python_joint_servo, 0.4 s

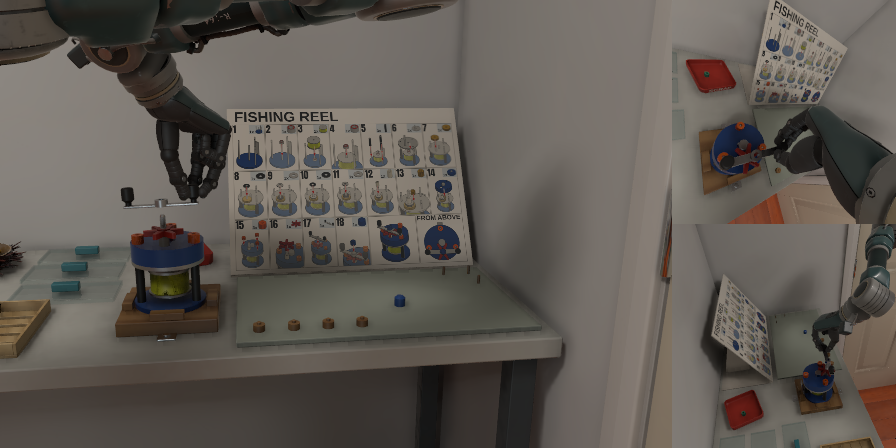R joints 103 63 -111 128 -126 91 -71, 475 -250 190, 0 1 -100, 74 -68 0, 6, tips 15 37 124, 24 56 125, 6 59 125, -10 43 56, -22 42 51. Torso joints 772. Base. Camera -369 -321 361, 96 -14 -26, -14 -99 1
arm.servo_j([1.805, 1.104, -1.931, 2.231, -2.198, 1.586, -1.236])
arm.gripper.move(0.006)
arm.move_thumb(0.015, 0.037, 0.124)
arm.move_index(0.024, 0.056, 0.125)
arm.move_middle(0.006, 0.059, 0.125)
arm.move_ring(-0.010, 0.043, 0.056)
arm.move_little(-0.022, 0.042, 0.051)
torso.move(0.772)
base.move(0.000, 0.000, 0.000)

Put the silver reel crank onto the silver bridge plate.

arm.servo_j([1.778, 1.102, -1.943, 2.220, -2.229, 1.565, -1.226])
arm.gripper.move(0.000)
arm.move_thumb(0.016, 0.052, 0.119)
arm.move_index(0.022, 0.049, 0.123)
arm.move_middle(0.005, 0.051, 0.122)
arm.move_ring(-0.010, 0.043, 0.055)
arm.move_little(-0.021, 0.041, 0.051)
